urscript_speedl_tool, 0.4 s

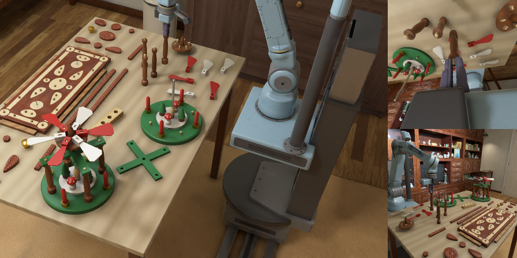R -32 960 1521, 0 100 0, 36 0 93, 6. Base. Camera 1163, 5 69 72, 100 -8 0

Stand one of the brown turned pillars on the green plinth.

speedl(in_tool([-0.142, -0.205, -0.096, 0.00, 0.00, 0.00]), a=5)
rq_move(255)
set_base([0.000, 0.000, 0.000])
